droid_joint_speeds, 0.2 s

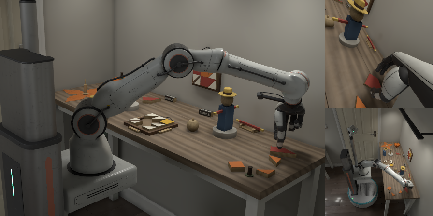R joints 41 48 58 16 79 -108, 684 -374 860, 0 0 -100, 86 52 0, 62, tips 21 25 176, 33 108 178, 9 108 178, -14 57 94, -30 55 85. Torso joints 403. Base. Camera -748 -1155 1499, 67 67 -32, 71 -70 3

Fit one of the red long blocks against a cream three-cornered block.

[-0.01, 0.05, 0.09, 0.09, -0.14, -0.04, 0.55, 0.000, 0.000, 0.000, 0.000, 0.000, 0.000, 0.000, 0.000, 0.000, 0.000, 0.000, 0.000, 0.000, 0.000, 0.000, 0.000, 0.000, 0.000, 0.00]
